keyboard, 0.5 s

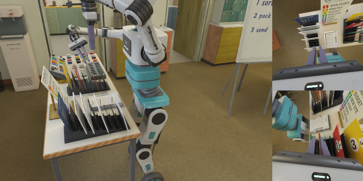R -351 494 1320, 48 76 -44, -87 47 -14, 18. L -214 273 939, 0 100 -1, -35 0 94, 14. Base. Camera 1540, 1 49 87, 100 -3 0

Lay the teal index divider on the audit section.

R> a52 f25 w76 i5 q12 j13
